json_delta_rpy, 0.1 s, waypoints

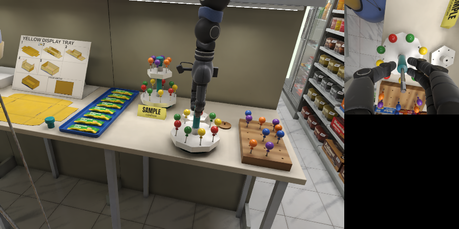R 304 -676 116, 1 0 -100, 97 -26 1, 26, tips 0 -25 176, 15 24 178, -15 24 178. Base. Camera -384 -432 464, 87 -19 -46, -19 -98 5

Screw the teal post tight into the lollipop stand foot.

{"arm": {"position": {"x": -0.2, "y": -2.3, "z": -0.6}, "rotation": {"roll": -0.4, "pitch": 0.3, "yaw": 44.8}, "thumb": {"thumb_x": 0.0, "thumb_y": 0.4, "thumb_z": 0.0}, "index": {"index_x": 0.0, "index_y": -0.3, "index_z": -0.1}, "middle": {"middle_x": 0.0, "middle_y": -0.1, "middle_z": 0.1}}}
